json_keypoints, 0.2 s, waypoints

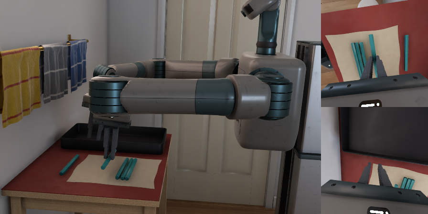R 681 -152 78, 17 0 -98, -98 0 -17, 27. L 576 10 62, 8 0 -100, 100 1 8, 13. Base. Camera 272 1220 539, 10 -97 -23, -99 -11 3
{"right": {"points": [660.2, -151.5, 195.9, 704.0, -151.5, 81.7, 657.9, -151.7, 73.7]}, "left": {"points": [566.6, 9.6, 181.8, 592.4, 10.1, 63.5, 559.2, 9.9, 60.9]}, "base": [0.0, 0.0, 0.000]}

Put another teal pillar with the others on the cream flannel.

{"right": {"points": [660.2, -151.4, 195.8, 704.1, -151.3, 81.7, 658.0, -151.5, 73.6]}, "left": {"points": [538.3, -4.0, 176.3, 553.8, -4.1, 56.4, 524.7, -4.3, 56.2]}, "base": [0.2, -0.1, 0.000]}
